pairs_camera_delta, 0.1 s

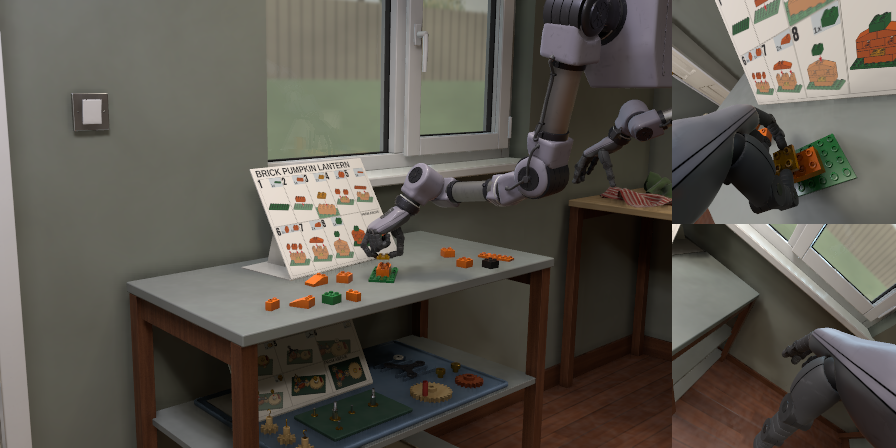R 763 -126 2215, 0 98 18, -64 -14 75, 96, tips 15 -12 123, 26 105 124, 5 106 125, -16 106 122, -40 102 103. L 119 89 1886, 4 99 17, 100 -4 3, 14, tips 15 -26 109, 23 -66 109, 5 -44 63, -12 -42 56, -28 -39 51. Base. Camera 477, 0 -98 -18

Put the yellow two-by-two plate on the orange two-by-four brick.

R: position x=+0 y=+0 z=+0 | L: position x=+3 y=+3 z=+4 rotation rx=+0.6 ry=+1.3 rz=-0.2 grip=-14 thumb thumb_x=+3 thumb_y=-20 thumb_z=-9 index index_x=-1 index_y=+19 index_z=-10 middle middle_x=+0 middle_y=+0 middle_z=+0 ring ring_x=+0 ring_y=+0 ring_z=+0 little little_x=+0 little_y=+0 little_z=+0 | base forward=+0 left=+0 turn_left=+0.0
